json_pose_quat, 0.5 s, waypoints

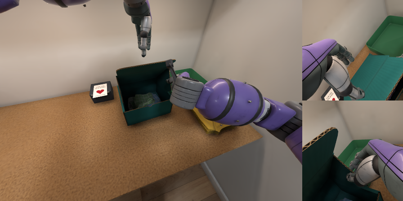R 578 -85 193, 69 44 -57, 54 -84 0, 0, tips 17 40 123, 21 56 124, 4 54 125, -12 59 121. L 577 21 331, -10 1 -99, -99 8 10, 72, tips 15 -3 124, 21 -90 126, 4 -90 125, -13 -91 122. Base. Head 0 46. Camera 186 0 464, 70 0 -72, 0 -100 0
{"right": {"position": [0.578, -0.085, 0.193], "rotation": [0.131, -0.852, -0.249, -0.442], "gripper": 0.000, "thumb": [0.017, 0.040, 0.123], "index": [0.021, 0.056, 0.124], "middle": [0.004, 0.054, 0.125], "ring": [-0.012, 0.059, 0.121]}, "left": {"position": [0.577, 0.021, 0.331], "rotation": [0.034, 0.677, -0.734, -0.037], "gripper": 0.072, "thumb": [0.015, -0.003, 0.124], "index": [0.021, -0.090, 0.126], "middle": [0.004, -0.090, 0.125], "ring": [-0.013, -0.091, 0.122]}, "base": [0.000, 0.000, 0.000], "head": [0.000, 0.801]}

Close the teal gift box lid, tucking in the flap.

{"right": {"position": [0.579, -0.086, 0.194], "rotation": [0.131, -0.851, -0.249, -0.443], "thumb": [0.017, 0.045, 0.122], "index": [0.021, 0.052, 0.123], "middle": [0.004, 0.054, 0.124]}, "left": {"position": [0.591, -0.041, 0.327], "rotation": [0.045, 0.646, -0.760, -0.057], "gripper": 0.071}, "base": [0.000, 0.001, 0.000], "head": [0.000, 0.804]}
